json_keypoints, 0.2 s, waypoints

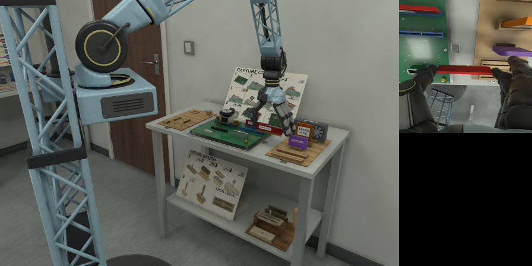R 727 91 96, 1 -1 -100, 45 -89 1, 116, tips 0 -72 176, 30 96 176, 0 67 178, -30 95 176. Base. Camera -48 -911 570, 37 85 -38, 91 -41 -2
{"arm": {"points": [726.5, 92.9, 216.1, 696.4, 151.9, 95.2, 757.7, 30.8, 97.1], "thumb": [0.0, -72.0, 175.9], "index": [30.3, 95.8, 176.2], "middle": [0.0, 67.0, 178.1], "ring": [-30.3, 94.7, 176.4]}, "base": [0.0, 0.0, 0.000]}

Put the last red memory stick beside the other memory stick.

{"arm": {"points": [728.1, 159.7, 212.9, 701.3, 212.2, 92.1, 756.1, 104.4, 93.6], "thumb": [0.0, -37.8, 175.4], "index": [30.3, 95.3, 176.3], "middle": [0.0, 14.8, 171.3], "ring": [-30.3, 95.2, 176.1]}}
